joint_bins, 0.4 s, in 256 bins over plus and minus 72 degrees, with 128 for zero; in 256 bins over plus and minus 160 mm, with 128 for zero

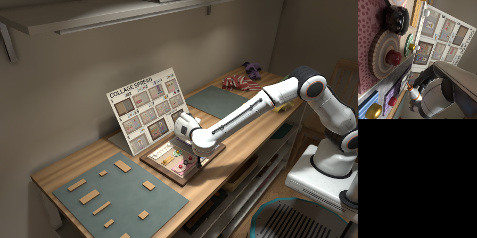R joints -52 40 87 -105 94 22, 621 295 76, 24 -90 -37, 97 26 0, 27, tips 21 41 177, 33 89 178, 9 89 178, -15 62 80, -31 59 72. Torso joints 379. Base. Camera 9 1129 790, 54 -64 -54, -75 -66 3

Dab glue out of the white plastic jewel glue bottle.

128 129 128 128 128 129 22 127 126 129 128 128 128 128 129 128 128 127 129 128 127 129 128 128 128 128
